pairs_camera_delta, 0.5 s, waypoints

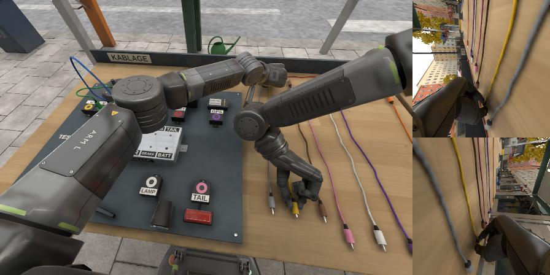R 209 155 376, 1 99 13, 100 0 -8, 0, tips 14 36 124, 16 58 127, 6 44 70, -10 41 62, -21 40 55. L 250 -213 631, 16 -22 96, -99 -9 14, 0, tips 15 -36 124, 16 -58 126, 6 -44 70, -10 -40 62, -21 -40 56. Base. Camera 416, -2 -57 -82

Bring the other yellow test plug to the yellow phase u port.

R: position x=+0 y=-8 z=-9 rotation rx=+0.1 ry=-0.2 rz=+0.1 thumb thumb_x=+1 thumb_y=+6 thumb_z=-1 index index_x=+2 index_y=-9 index_z=-3 middle middle_x=+0 middle_y=+0 middle_z=-4 ring ring_x=+0 ring_y=+0 ring_z=-3 little little_x=+0 little_y=+0 little_z=-3 | L: position x=-2 y=-6 z=-13 rotation rx=+0.1 ry=-0.1 rz=+0.0 thumb thumb_x=+0 thumb_y=-6 thumb_z=-1 index index_x=+0 index_y=+7 index_z=-2 middle middle_x=+0 middle_y=-1 middle_z=-4 ring ring_x=+0 ring_y=-1 ring_z=-3 little little_x=+0 little_y=+0 little_z=-3 | base forward=+0 left=+0 turn_left=+0.0
